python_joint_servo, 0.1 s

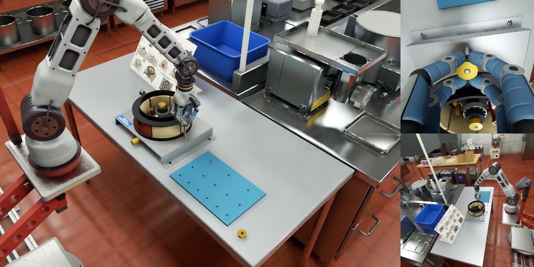R joints 18 27 114 1 38 167, 742 -149 148, 0 1 -100, -100 9 0, 2, tips 18 -9 146, 18 9 146, -18 10 146, -18 -8 146. Torso joints 432. Base. Camera 31 -988 1012, 52 55 -65, 74 -67 3
arm.servo_j([0.311, 0.476, 1.998, 0.010, 0.671, 2.916])
arm.gripper.move(0.002)
arm.move_thumb(0.018, -0.009, 0.146)
arm.move_index(0.018, 0.009, 0.146)
arm.move_middle(-0.018, 0.010, 0.146)
arm.move_ring(-0.018, -0.008, 0.146)
torso.move(0.432)
base.move(0.000, 0.000, 0.000)

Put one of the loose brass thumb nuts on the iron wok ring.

arm.servo_j([0.311, 0.476, 1.998, 0.010, 0.671, 2.917])
arm.gripper.move(0.010)
arm.move_thumb(0.018, -0.015, 0.147)
arm.move_index(0.018, 0.014, 0.146)
arm.move_middle(-0.018, 0.014, 0.147)
arm.move_ring(-0.018, -0.014, 0.147)
